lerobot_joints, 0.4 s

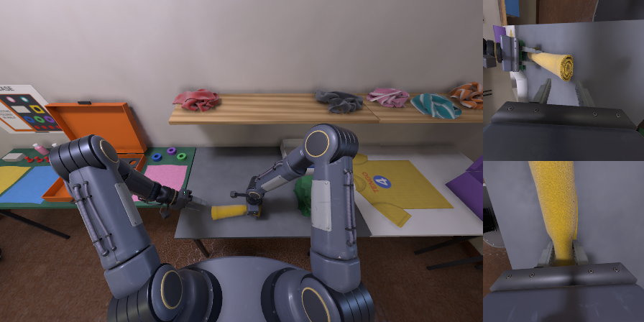R joints -14 55 6 112 -56 23 -23, 407 -35 24, 7 11 -99, 100 5 7, 35. L joints 17 47 -17 107 50 57 116, 401 193 70, 2 -79 -62, -9 61 -78, 49. Torso joints 521. Base. Head 0 48. Camera 52 1 774, 67 0 -74, 0 -100 0
{"right_j1.pos": -13.8, "right_j2.pos": 55.2, "right_j3.pos": 5.5, "right_j4.pos": 112.0, "right_j5.pos": -56.4, "right_j6.pos": 22.6, "right_j7.pos": -22.5, "right_grip.pos": 31, "left_j1.pos": 17.0, "left_j2.pos": 46.9, "left_j3.pos": -16.5, "left_j4.pos": 107.0, "left_j5.pos": 49.7, "left_j6.pos": 56.9, "left_j7.pos": 116.2, "left_grip.pos": 44, "t1.pos": 521.4, "forward.pos": 0.0, "left.pos": 0.0, "turn_left.pos": 0.0, "pan.pos": 0.1, "tilt.pos": 47.9}

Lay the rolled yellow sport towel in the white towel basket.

{"right_j1.pos": -13.8, "right_j2.pos": 55.3, "right_j3.pos": 5.5, "right_j4.pos": 111.9, "right_j5.pos": -56.4, "right_j6.pos": 22.6, "right_j7.pos": -22.5, "right_grip.pos": 31, "left_j1.pos": 22.4, "left_j2.pos": 44.2, "left_j3.pos": -8.6, "left_j4.pos": 108.3, "left_j5.pos": 44.0, "left_j6.pos": 51.3, "left_j7.pos": 79.1, "left_grip.pos": 44, "t1.pos": 521.4, "forward.pos": 0.0, "left.pos": 0.2, "turn_left.pos": 0.0, "pan.pos": 0.3, "tilt.pos": 47.9}
